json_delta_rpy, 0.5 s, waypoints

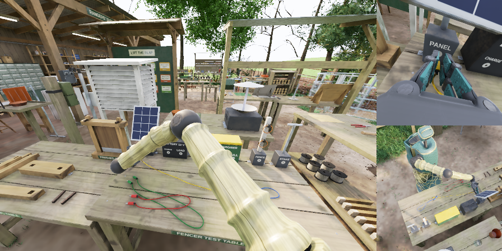R 914 191 72, 86 -34 -37, -37 -93 0, 13. Head -10 26. Camera 141 -15 655, 89 -15 -44, -17 -99 0

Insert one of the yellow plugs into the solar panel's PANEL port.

{"arm": {"position": {"x": 15.5, "y": -5.1, "z": -1.9}, "rotation": {"roll": -0.1, "pitch": 0.0, "yaw": -2.3}, "grip": 0.00}, "head": {"pan": 0.1, "tilt": 0.0}}
